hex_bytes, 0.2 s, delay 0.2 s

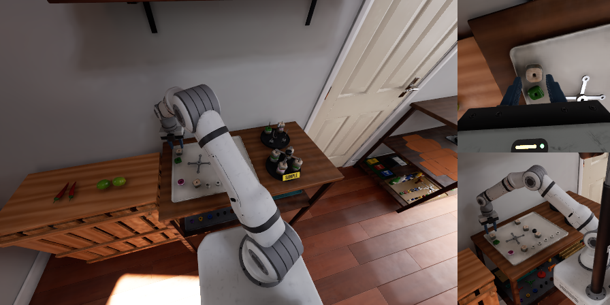R -286 603 589, 0 100 0, 100 0 9, 43. Base. Camera 1527, 0 74 67, 100 0 0

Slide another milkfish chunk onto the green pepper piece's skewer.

8138068AB8008008009B6800800800
